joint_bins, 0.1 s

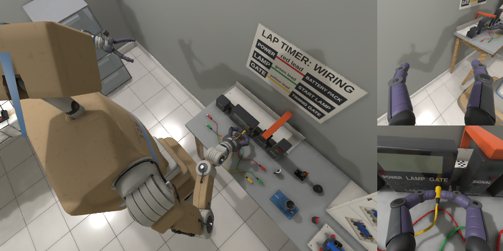R joints 3 30 -42 101 30 -33 117, 482 -262 37, 90 2 -44, 2 -100 0, 6, tips 0 -15 129, 0 8 130. L joints -33 45 55 109 -70 21 132, 325 443 197, 72 -56 -41, -60 -80 2, 126, tips 0 75 146, 0 -74 147. Torso joints 536. Base. Camera 126 -363 917, 18 34 -92, 76 -64 -9

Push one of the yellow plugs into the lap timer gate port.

129 128 128 127 127 128 129 0 128 129 127 128 126 126 128 128 128 128 128 128 128 255 128 128 128 128 128 128 128 128 128 128
